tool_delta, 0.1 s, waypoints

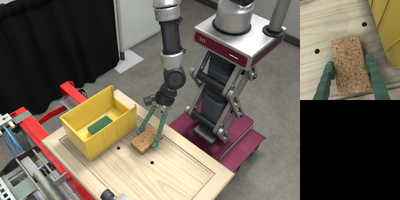R -9 885 644, -35 87 -35, -70 1 72, 64. Camera 921, 0 73 69, 100 0 0

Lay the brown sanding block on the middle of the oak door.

R516499485500500499485
